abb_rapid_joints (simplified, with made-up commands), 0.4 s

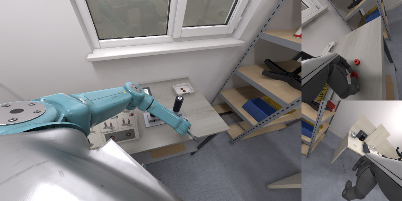R joints 94 58 -89 107 -126 104 -70, 504 -379 280, 0 0 -100, 41 -91 0, 22, tips 16 21 106, 17 72 108, 6 44 74. L joints 68 15 -108 80 22 -63 101, 507 57 2, 1 0 -100, -100 -9 -1, 7, tips 18 -30 107, 18 -60 108, 6 -43 73. Torso joints 335. Base. Head 36 48. Camera 122 46 640, 54 39 -74, 59 -81 0
T_ROB_R: MoveAbsJ [93.6,57.8,-88.7,106.7,-125.8,104.3,-69.6], v10, fine, tool0;
T_ROB_R: g_MoveTo 22.0;
T_ROB_R: Set_thumb [16.3,20.9,106.3];
T_ROB_R: Set_index [16.8,72.4,107.8];
T_ROB_R: Set_middle [6.4,43.6,74.2];
T_ROB_L: MoveAbsJ [67.9,14.6,-108.1,79.8,22.4,-63.4,101.0], v10, fine, tool0;
T_ROB_L: g_MoveTo 6.9;
T_ROB_L: Set_thumb [17.5,-29.9,106.5];
T_ROB_L: Set_index [18.4,-60.2,107.7];
T_ROB_L: Set_middle [6.1,-43.4,72.6];
Set_torso [335.4];
Set_base [0.0,0.0,0.0];
Set_head [35.9,47.9];

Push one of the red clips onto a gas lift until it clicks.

T_ROB_R: Set_thumb [16.2,20.9,106.3];
T_ROB_R: Set_index [16.9,72.5,107.7];
T_ROB_R: Set_middle [6.4,43.6,74.3];
T_ROB_L: MoveAbsJ [67.9,14.6,-108.0,80.0,22.5,-63.5,101.0], v10, fine, tool0;
T_ROB_L: g_MoveTo 0.0;
T_ROB_L: Set_thumb [17.8,-35.3,104.5];
T_ROB_L: Set_index [19.2,-55.0,106.0];
T_ROB_L: Set_middle [6.1,-43.4,68.6];
Set_base [0.1,0.0,0.0];
Set_head [35.8,47.9];
